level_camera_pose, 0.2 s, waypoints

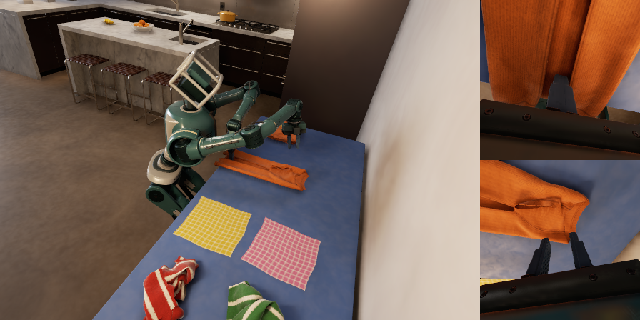R 343 741 1214, 16 98 -15, 98 -13 15, 31. L 38 907 1298, 0 100 0, -37 0 -93, 0. Base. Camera 1761, 6 57 82, 100 -10 0
R586685554516598485598487515031 L510727574500600500463500407000 B500500500

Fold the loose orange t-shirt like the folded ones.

R586685554515598485598487515031 L508727575500600500463500407000
